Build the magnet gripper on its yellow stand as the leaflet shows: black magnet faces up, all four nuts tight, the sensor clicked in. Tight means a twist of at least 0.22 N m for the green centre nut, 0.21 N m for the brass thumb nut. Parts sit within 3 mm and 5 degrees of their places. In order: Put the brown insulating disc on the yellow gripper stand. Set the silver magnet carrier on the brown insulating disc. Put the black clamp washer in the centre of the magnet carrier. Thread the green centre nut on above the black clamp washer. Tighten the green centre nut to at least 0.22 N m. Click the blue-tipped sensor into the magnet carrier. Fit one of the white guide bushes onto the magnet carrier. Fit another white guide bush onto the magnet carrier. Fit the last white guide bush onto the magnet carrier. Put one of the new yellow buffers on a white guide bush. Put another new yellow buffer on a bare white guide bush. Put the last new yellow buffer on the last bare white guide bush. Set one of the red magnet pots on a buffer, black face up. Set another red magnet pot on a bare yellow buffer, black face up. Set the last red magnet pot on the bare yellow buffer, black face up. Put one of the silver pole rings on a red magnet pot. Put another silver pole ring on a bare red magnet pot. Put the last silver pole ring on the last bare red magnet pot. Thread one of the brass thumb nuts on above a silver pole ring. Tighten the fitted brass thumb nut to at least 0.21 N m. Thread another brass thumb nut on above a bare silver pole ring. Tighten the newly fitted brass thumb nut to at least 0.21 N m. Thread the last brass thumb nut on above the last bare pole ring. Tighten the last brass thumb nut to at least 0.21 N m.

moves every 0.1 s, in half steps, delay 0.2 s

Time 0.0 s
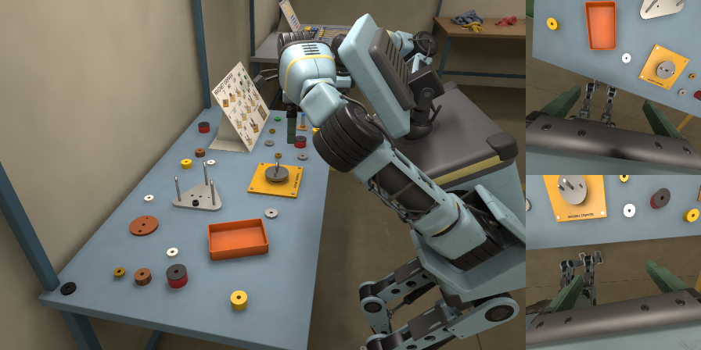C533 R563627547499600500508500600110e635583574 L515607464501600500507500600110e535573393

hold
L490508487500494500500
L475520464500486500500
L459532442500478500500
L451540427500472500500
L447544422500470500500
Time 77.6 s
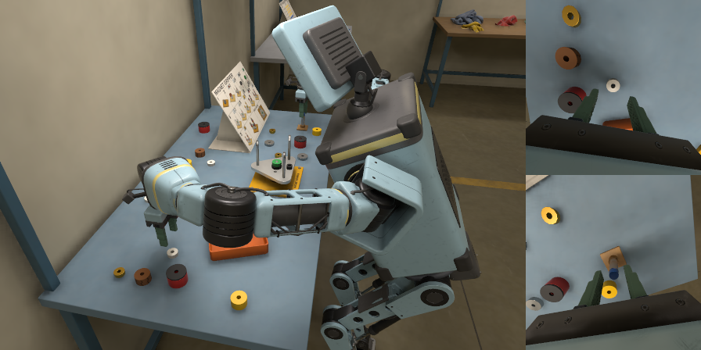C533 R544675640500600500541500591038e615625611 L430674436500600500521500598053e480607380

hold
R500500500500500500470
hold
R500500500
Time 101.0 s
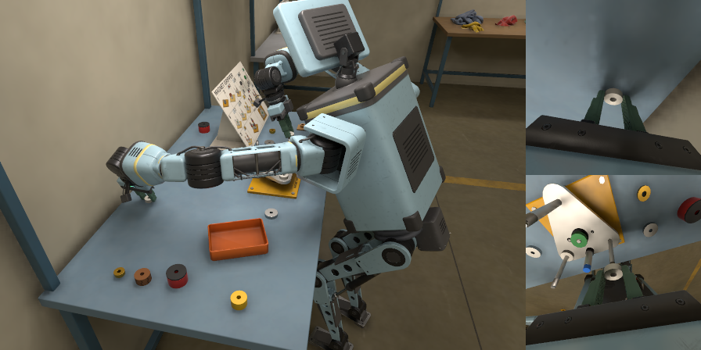C533 R521648543536593487531501595031e547590611 L395690501511592537404500528031e458624449

R500534500
R500568500e486526499
R500582500
R501578498
R501566498
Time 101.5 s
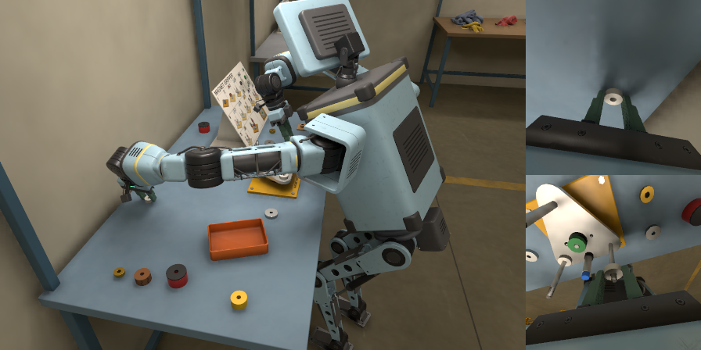C533 R521658543536592487531501595031e544595612 L395690501511592537404500528031e458624449

R500552500
R500536500
R500522500
R500510500
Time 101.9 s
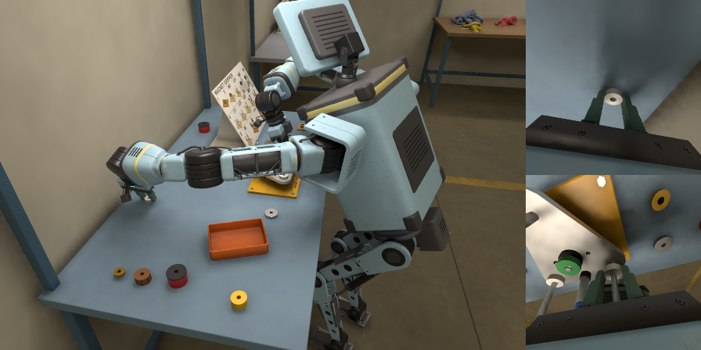C533 R521671542536592487531501595031e542602612 L395690501511592537404500528031e458624449

hold
hold
R500500500500500500512
hold
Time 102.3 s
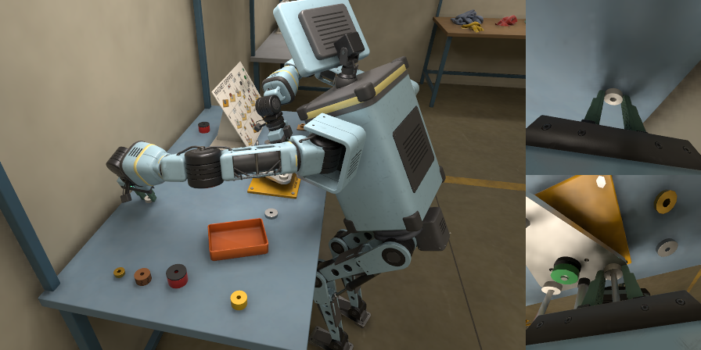C533 R521673543536593487531501595031e542602612 L395690501511592537404500528031e458624449

hold
hold
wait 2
R500470500e505480497 L510474503
R500440500e512462497 L524448509500502500500
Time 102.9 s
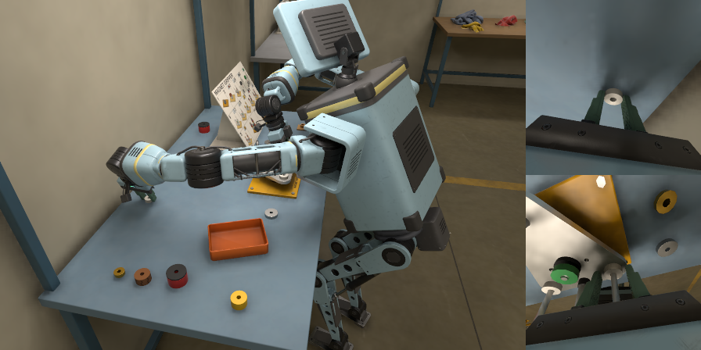C533 R521673543536593487531501595043e542602612 L395690501511592537404500528031e458624449

R500414500 L550436514
R502404501 L574440523500502500500
R502402507502500501500 L584442526501504498500
R505410517502500504519e531452507 L587444529500504497500
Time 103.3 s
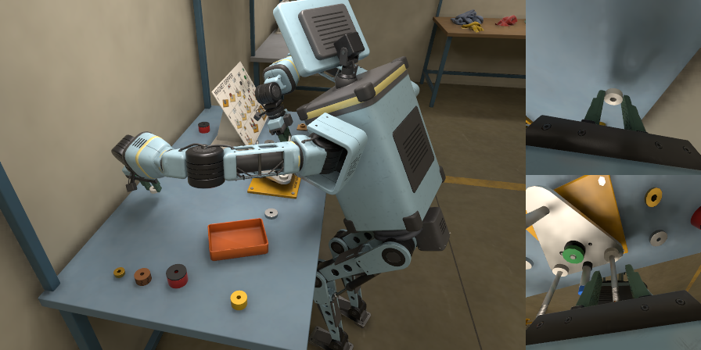C533 R521656543535593487531501595043e545594612 L405678504510593536404499529031e461617439

R521448547502500507500e547462535 L590446528e519476464
R538488577504500508500 L592448530500504500500e518476471
R546508593504500511500 L592450530501504498500
R545514595504500511500 L592452530
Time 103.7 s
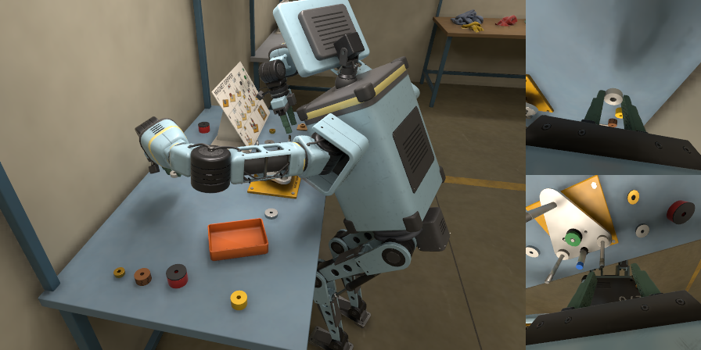C533 R524644550531594489531501595062e551587615 L422667510511593536405500531031e465614432

R543518593505500509500 L592454530500502497500
R544522592505498509500e580512567 L593456531498504499500
R543524591504498511500e586514562 L596458531
R543526591504500511500e590522557 L597460532501504498500e499494504
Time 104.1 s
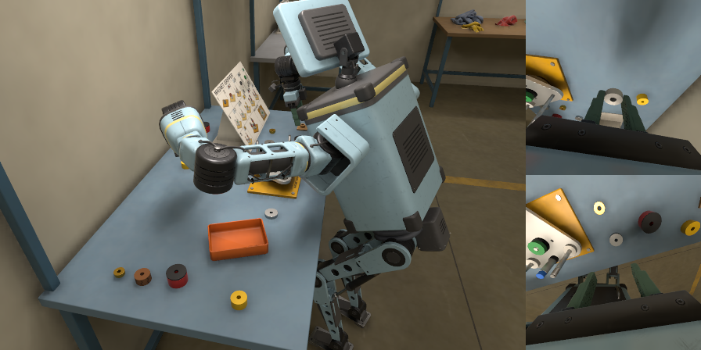C533 R535648573523597492531501595062e572588636 L444656517513593536406500533031e468610428

R542530588504500511500e591530553 L596464531501504498500e498492512
R541532587504500511500e595534545 L596468531500504497500e493488518
R541536587505500509500e597540539 L596466533e487486526
R541538587505500509500e597544532 L597472532500504500500e489480530
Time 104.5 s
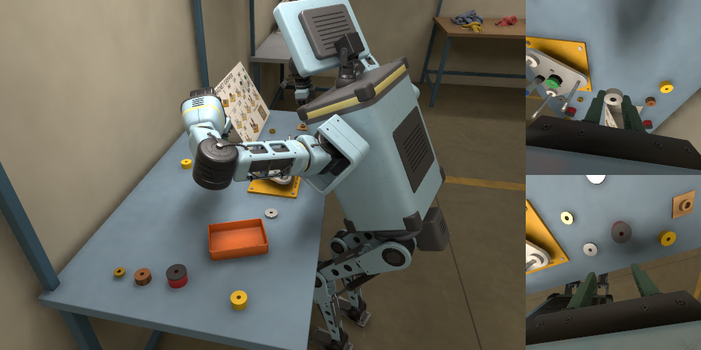C533 R544655592514599495531501595062e592595648 L465648524514592536407500536031e468607429

R539540585504500511500e601546524 L597474532500504500500
R541542584504500511500 L592480530e487476541
R541546584505500509500 L567500523501502498500e487496533
R536548577505500509500 L537522512
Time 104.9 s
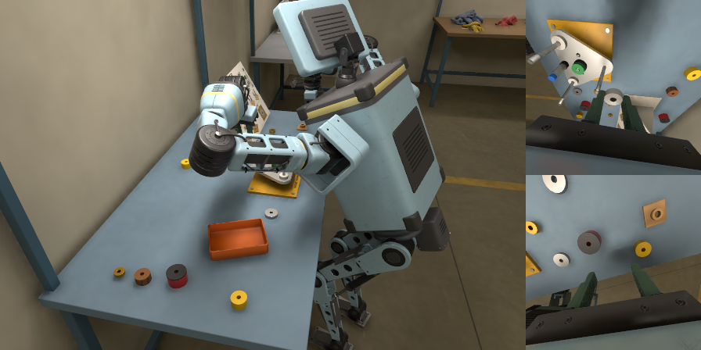C533 R552663611506600497531501595062e614605654 L486642531514593535407500537031e466602437

R525544556502498507500 L515520504
R517540534502500504500
R506524515
R502508504502500501500
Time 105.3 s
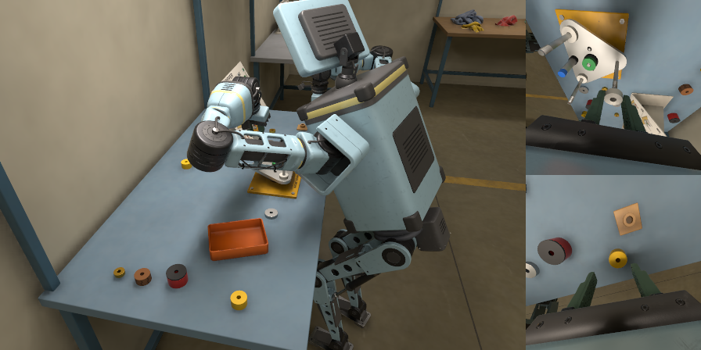C533 R558673624500600499531501595062e629615654 L491645533515592535407500538031e464603439

hold
hold
L499510502498500499500
L499518502
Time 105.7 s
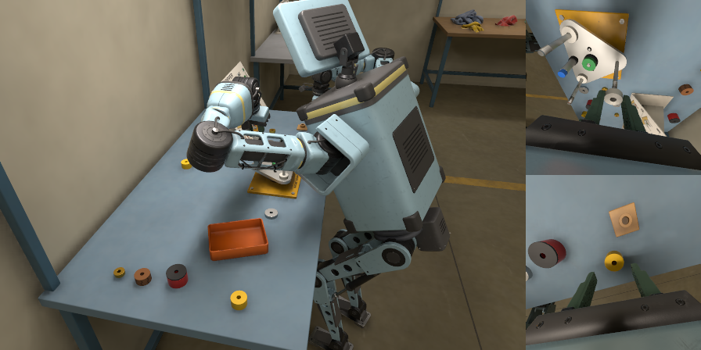C533 R559674625500600500531500595062e630615653 L491645533515592535407500538031e464603439

L499520502
L498516499
hold
L500504500
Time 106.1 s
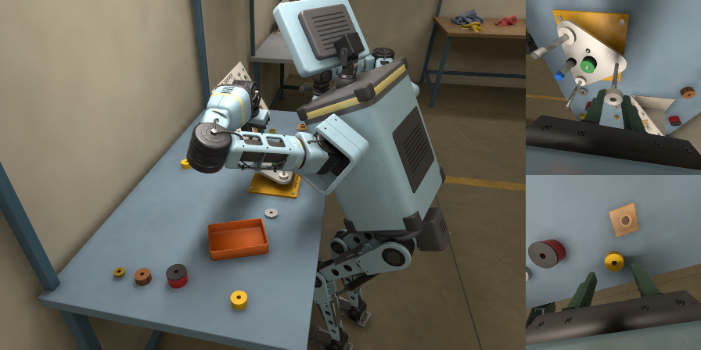C533 R559674625500600500531500595062e630615653 L491649533515592535407501538031e464604440

hold
hold
L500532500
L500566500
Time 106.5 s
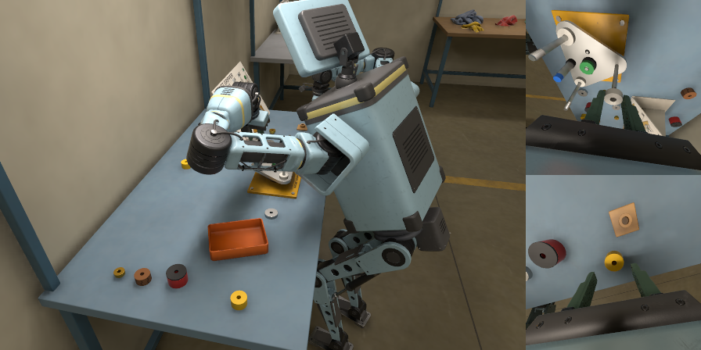C533 R559674625500600500531500595062e630615654 L491649533515592535407501538031e464605440

L500582500
L500578500e493528502
L501568498e496518505
L501554498e496518502
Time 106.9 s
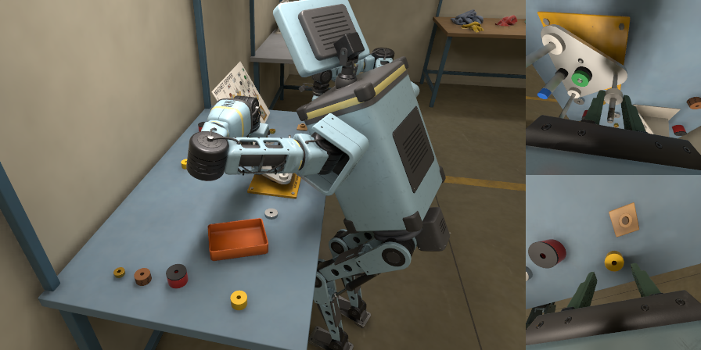C533 R559674625500600500531500595062e630615654 L491665533515593535407501538031e462611440

L500536500
L498520499
L500508500
L500502500
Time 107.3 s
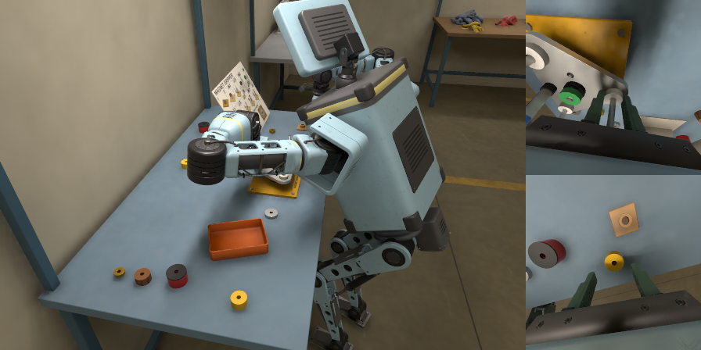C533 R559674625500600500531500595062e630615654 L491674533515593535407501538031e461614441

hold
hold
L500500500500500500513
hold
hold
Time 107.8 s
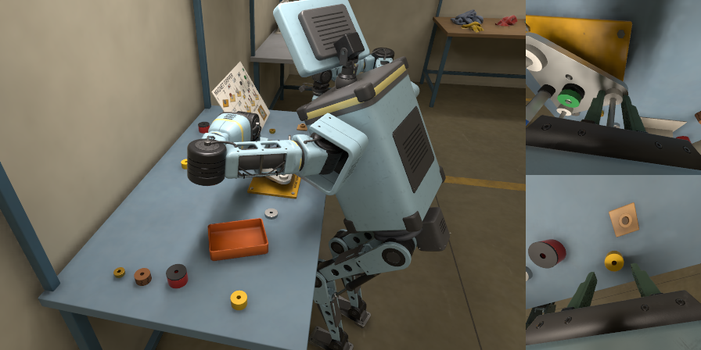C533 R559674625500600500531500595062e630615654 L491674533515593535407501538035e461614441

hold
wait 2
L500470500
L500438500
L500414500
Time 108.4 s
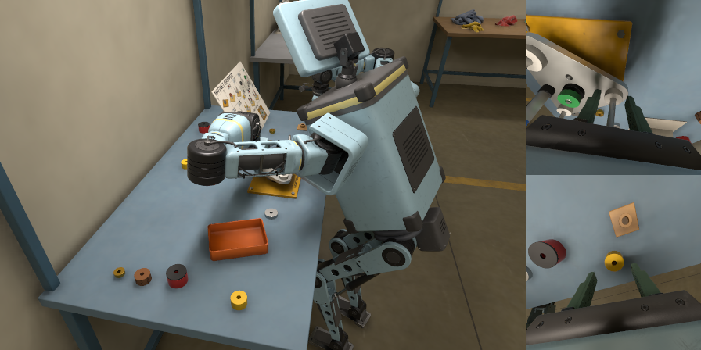C533 R559674625500600500531500595062e630615654 L491673533515593535407501538044e461614441

L500402500e511456496
L497396500497500500500
L488402503493500502519
L458440515489500504500
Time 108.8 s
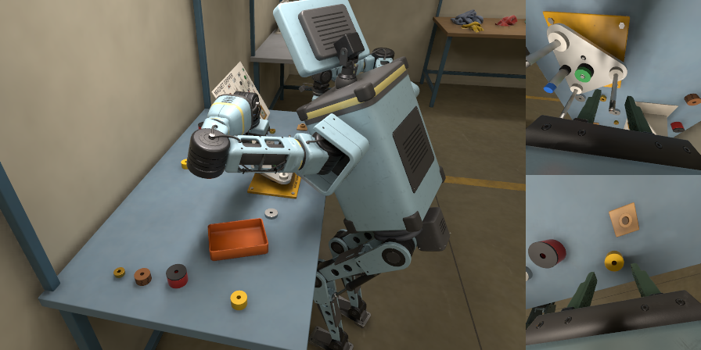C533 R559674625500600500531500595062e630615654 L491654533515593535407501538044e463607439

L425482527488500506500
L405514532488500506500e489494540
L403530532488500506500
L405538532488500506500
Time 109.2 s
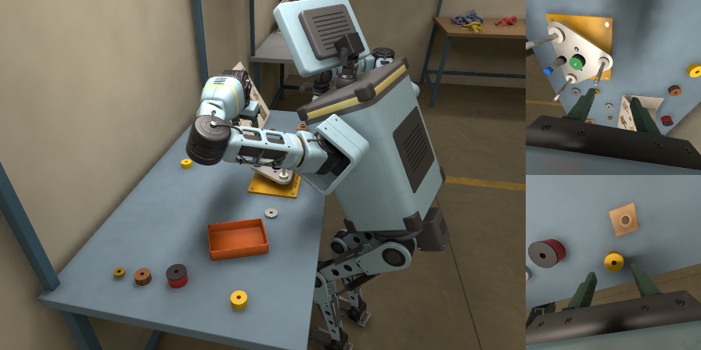C533 R559674625500600500531500595062e630615654 L480644537512595528407501538063e463601445

L405546532487500507500
L407550530488500508500
L409552530489500507500e490510554
L409556530489500507500
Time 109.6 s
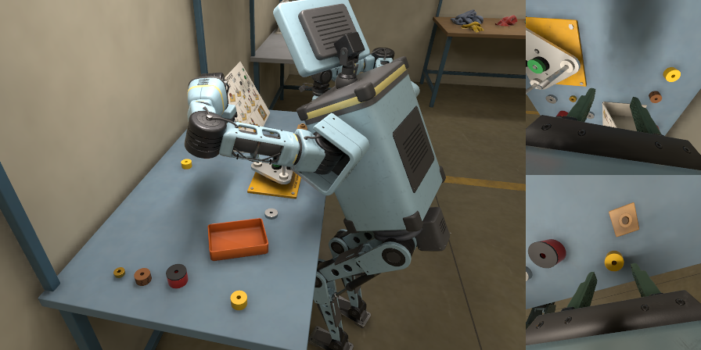C533 R559674625500600500531500595062e630615653 L459652543509598518408502538063e460603455

L412558530489500507500
L413562528489500507500
L416566528489500507500
L420568526489500507500
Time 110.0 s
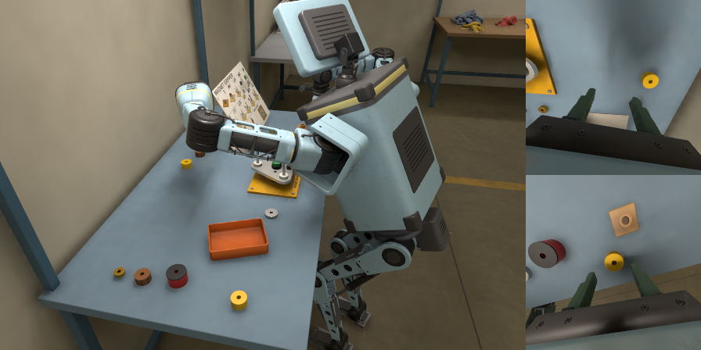C533 R559674625500600500531500595062e630615654 L440664549506599510408501538063e457606468

L423568526489500507500
L435556520492500507500
L453542514493500505500
L474524507
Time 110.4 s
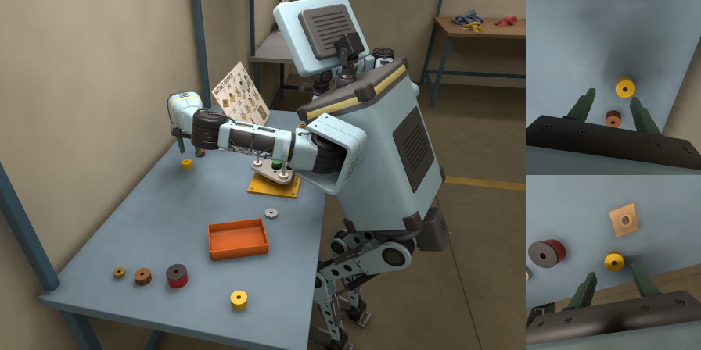C533 R559674625500600500531500595062e630615654 L423677555502600502408501538063e457614484

hold
hold
hold
hold
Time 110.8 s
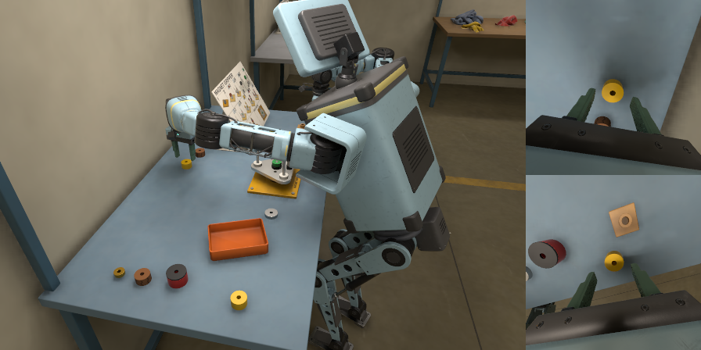C533 R559674625500600500531500595062e630615654 L418682556501600500408501538063e458618491

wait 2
L500514500
L501528498
L501534498
L500528500
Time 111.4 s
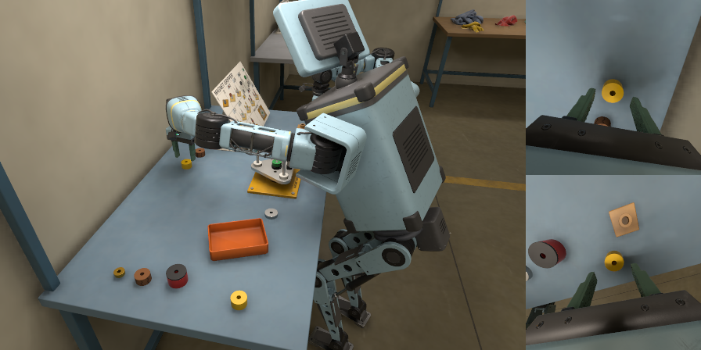C533 R559674625500600500531500595062e630615654 L418683556500600500408500538063e458618491

L500516500
hold
hold
L500500500502500501468
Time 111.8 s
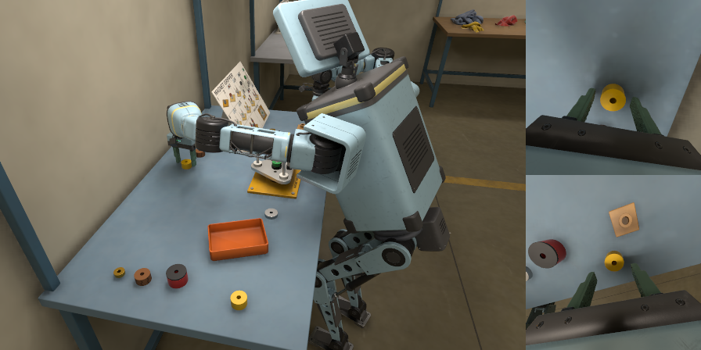C533 R559674625500600500531500595062e630615653 L419688556501600500408501538063e458621491

hold
hold
hold
hold
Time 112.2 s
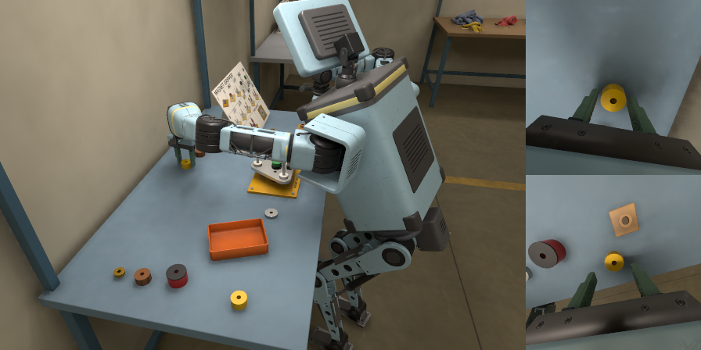C533 R559674625500600500531500595062e630615654 L419688556500600500408500538046e458621490

hold
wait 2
R500514500 L510472498
R500526500 L521444493e498460480
R500528500 L544428487
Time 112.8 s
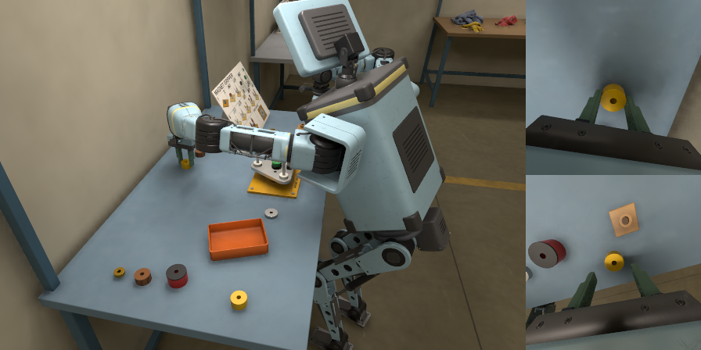C533 R558675625500600500531500595062e630616654 L419687556500600500408500538041e458620489

R500524500 L569430478498500499500
R501514498500502500500 L578430473
L581432473
L584434472
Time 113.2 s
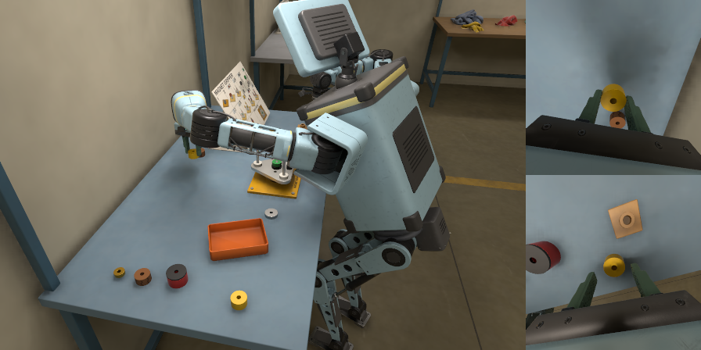C533 R559680625500600500531500595062e629617654 L430673553499600500408499538041e457612482

L584438472
L587442472e510462462
L589444472e512462466
L591446470e513466472
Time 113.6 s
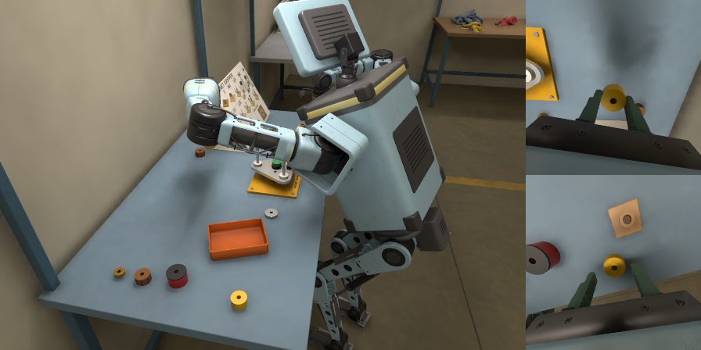C533 R559680625500600500532500595062e629617654 L448659547500600500408499538041e458603471

L593450470e513468474
L593456470e513470477
L596458469e514470483
L597462468e514472488
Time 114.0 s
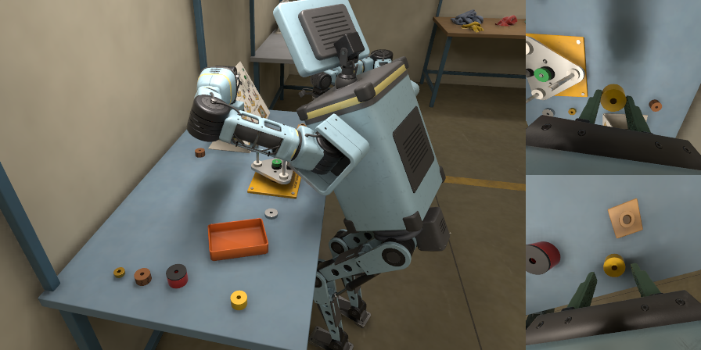C533 R559680625500600500532500595062e629617654 L468648540499600500408499538041e461595464

L593470470e509482495
L569496478498500496500e497506503
L538518487e493514505
L515518497e495510503
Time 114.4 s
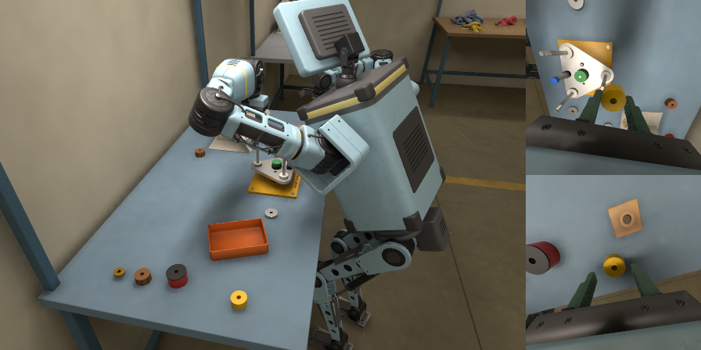C533 R559680625500600500532500595062e629617654 L489641534500600500408500538041e463591461

Le499502502
hold
L500500500
hold
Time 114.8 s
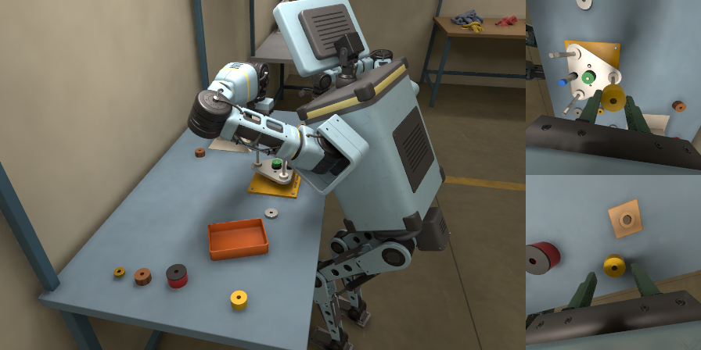C533 R559680625500600500532500595062e629617654 L491643533501600499408501538041e463592462

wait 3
R499514502 L501510498502500501500
R499528504 L501520498
R500532503 L500520500
R502526501 L502516501
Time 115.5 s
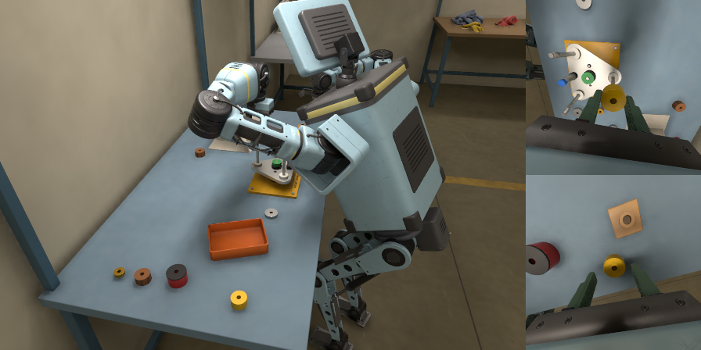C533 R558682625500600500532500595062e629618654 L491645533501600500408500538041e462593461

R500516500
L500502500
hold
R501500498500500500468 L500500500
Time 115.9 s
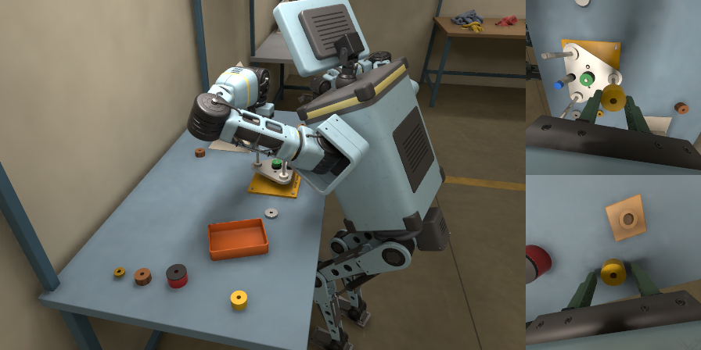C533 R558687625500600500532500595062e629619654 L491648533501600500408500538041e462594462

hold
hold
hold
hold
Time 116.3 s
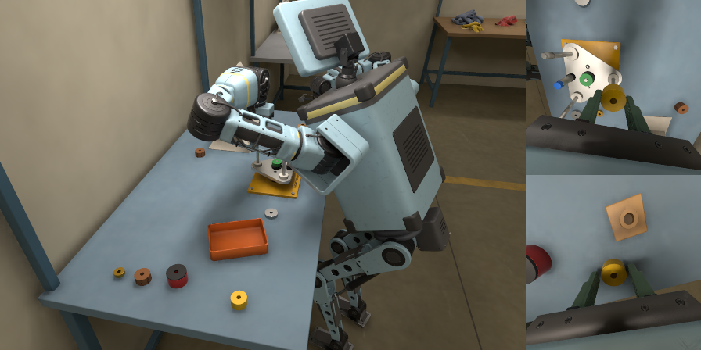C533 R559687625500600500532500595045e629619654 L491648533501600500408500538041e462594462

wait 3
L500534500
L500568500
L500582500
L500574500
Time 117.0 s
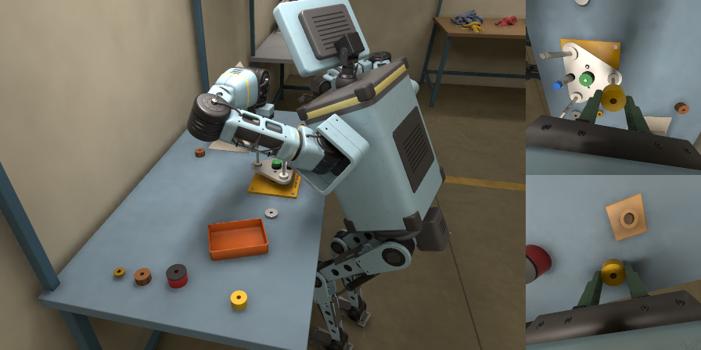C533 R559687625500600500532500595040e629619654 L491653533501600500408501538041e460597463

L500556500e493518505
L500534500e498510506
L500520500
L500516500
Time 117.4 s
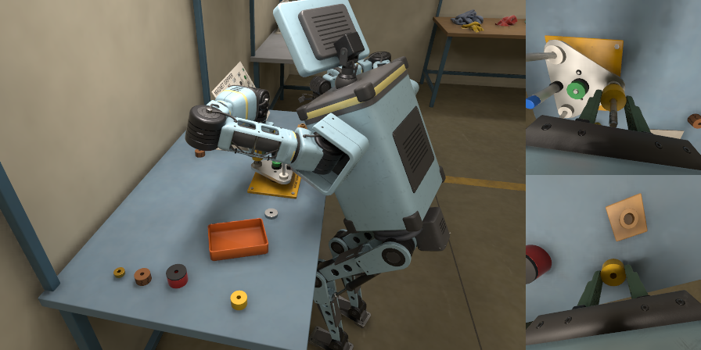C533 R558687625500600500532500595040e629619654 L491667533501600500408501538041e459602464

L500508500
hold
hold
L500500500500500500513
